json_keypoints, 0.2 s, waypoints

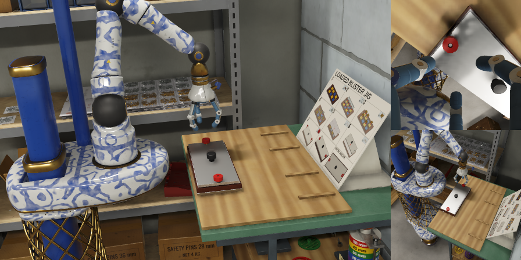R 365 115 136, 0 0 -100, 20 -98 0, 60, tips 0 -38 146, 33 19 147, -33 19 147. Base. Camera 195 -1430 766, 8 92 -39, 99 -12 -6
{"arm": {"points": [365.1, 115.1, 256.4, 356.9, 154.0, 136.3, 373.0, 75.5, 136.5], "thumb": [0.0, -38.2, 146.4], "index": [32.9, 18.8, 146.7], "middle": [-32.9, 19.4, 146.5]}, "base": [0.0, 0.0, 0.000]}

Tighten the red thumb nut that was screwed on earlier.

{"arm": {"points": [355.0, 93.4, 287.2, 346.7, 132.3, 167.1, 362.9, 53.4, 167.4], "thumb": [0.0, -38.8, 146.3], "index": [33.4, 18.6, 146.8], "middle": [-32.6, 20.1, 146.0]}}
